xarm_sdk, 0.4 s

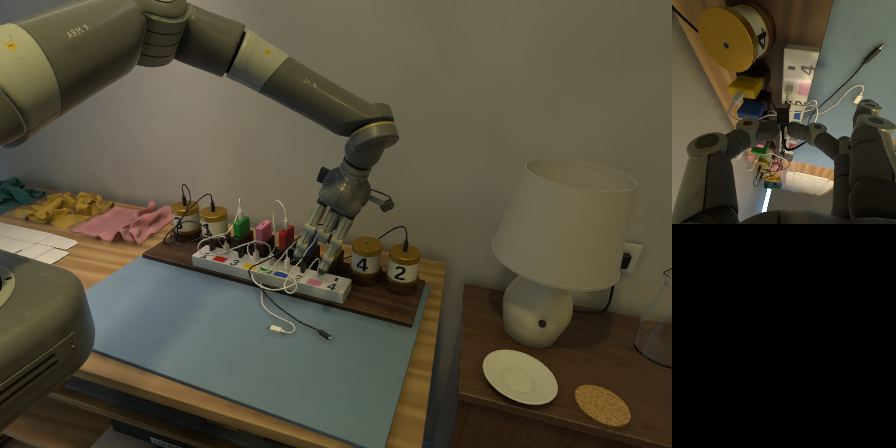R 703 -126 189, 17 35 -92, -98 -1 -18, 9, tips 0 -18 159, 30 103 173, 0 14 161, -30 94 177. Base. Camera -74 -423 627, 84 30 -45, 35 -93 4
arm.set_servo_cartesian([703.4, -126.2, 189.5, -168.7, 19.9, -85.5])
arm.set_gripper_position(50)
arm.move_thumb(0.0, -18.5, 158.7)
arm.move_index(30.3, 102.9, 173.5)
arm.move_middle(0.0, 13.8, 161.0)
arm.move_ring(-30.3, 94.4, 176.7)
base.move(0.0, 0.0, 0.0)

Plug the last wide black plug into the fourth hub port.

arm.set_servo_cartesian([704.1, -133.9, 142.1, -167.9, 19.7, -85.1])
arm.set_gripper_position(0)
arm.move_thumb(0.0, -12.7, 155.8)
arm.move_index(30.3, 108.1, 170.5)
arm.move_middle(0.0, 5.2, 156.8)
arm.move_ring(-30.3, 93.8, 176.6)
